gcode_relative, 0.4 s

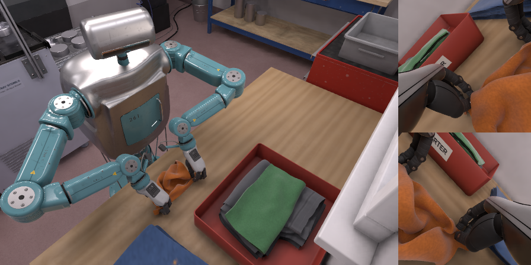R 450 -188 16, -1 0 -100, 100 9 -1, 1, tips 18 41 122, 24 57 125, 4 56 124. L 454 -11 18, -5 0 -100, -100 8 5, 0, tips 20 -41 123, 27 -57 125, 4 -54 124. Base. Camera 821 -411 867, -44 51 -74, 75 66 0

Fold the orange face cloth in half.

T1 G91 G1 X2.2 Y0.5 Z10.0 A0.0 B0.0 C0.0 S0.0
T1 M100 (thumb) 0.1 1.0 -0.6
T2 G91 G1 X2.2 Y0.6 Z8.7
